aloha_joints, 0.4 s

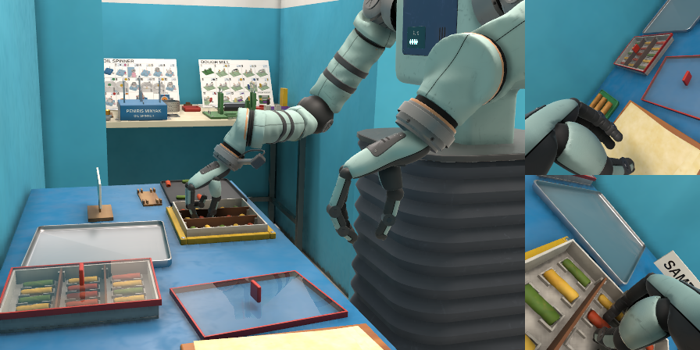R joints 24 26 -40 97 30 -83 75, 470 -138 817, 0 0 -100, 100 -2 0, 4, tips 13 28 105, 13 51 105, 6 37 61. L joints 14 103 -41 117 71 -27 42, 387 430 963, 0 0 -100, -98 17 0, 22, tips 13 -22 105, 17 -56 106, 3 -57 105. Torso joints 325. Base. Camera 673 1021 1166, -26 -94 -22, -96 26 2
[0.245, 1.791, -0.722, 2.037, 1.238, -0.465, 0.727, 0.27, 0.013, -0.022, 0.105, 0.017, -0.056, 0.106, 0.003, -0.057, 0.105, 0.419, 0.462, -0.706, 1.699, 0.519, -1.455, 1.312, 0.04, 0.013, 0.028, 0.105, 0.013, 0.051, 0.105, 0.006, 0.037, 0.061, 0.325, 0.000, 0.000, 0.000]

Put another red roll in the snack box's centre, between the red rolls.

[0.245, 1.791, -0.721, 2.037, 1.238, -0.464, 0.727, 0.27, 0.013, -0.022, 0.105, 0.017, -0.056, 0.106, 0.003, -0.057, 0.105, 0.420, 0.465, -0.685, 1.739, 0.550, -1.507, 1.315, 0.11, 0.013, 0.024, 0.105, 0.013, 0.053, 0.105, 0.006, 0.037, 0.062, 0.325, 0.000, 0.000, 0.000]
